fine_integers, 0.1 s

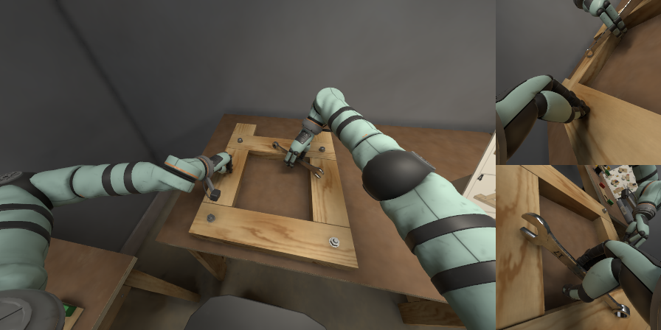R 584 -56 38, 0 0 -100, -72 70 0, 25, tips 13 20 104, 17 58 105, 4 58 105. L 501 161 48, 31 -6 -95, -89 33 -32, 0, tips 11 -42 103, 18 -41 105, 3 -43 105. Base. Camera 168 17 459, 66 16 -74, 19 -98 -3
58361,-5576,3783,-12241,28886,-31,2519,1263,2029,10407,1732,5820,10528,379,5797,10505,50050,16141,4794,-16596,23732,-3457,0,1110,-4249,10266,1849,-4110,10519,311,-4337,10495,0,0,0

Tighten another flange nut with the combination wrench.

58440,-5630,3988,-12254,28724,-658,2534,1259,2021,10408,1723,5748,10599,382,5804,10502,50153,16191,3547,-16691,23844,-3333,0,1267,-4086,10356,1780,-3879,10478,355,-4061,10480,1,1,-1
